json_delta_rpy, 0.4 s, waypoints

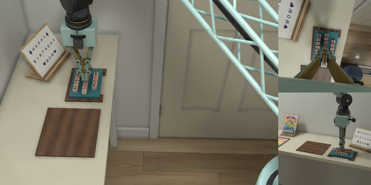R 627 -662 65, 0 0 -100, -100 1 0, 0. Base. Camera 406 424 1035, 1 -71 -70, -100 -2 1

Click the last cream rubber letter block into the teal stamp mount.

{"arm": {"position": {"x": 0.0, "y": 0.0, "z": -18.6}}}
